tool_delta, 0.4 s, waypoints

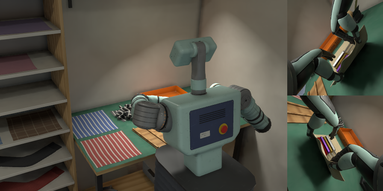R 345 933 1641, 5 100 -5, -78 7 62, 0, tips 13 33 105, 18 40 105, 4 38 106. L 259 936 1596, -4 99 13, 27 14 -95, 58, tips 13 -16 105, 18 -87 105, 3 -86 105. Base. Camera 1013, 1 44 90, 100 -2 0

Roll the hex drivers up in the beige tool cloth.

R500500500t504530485i497482491m500490494 L499502500500500500502t500510500i499509500m500508500
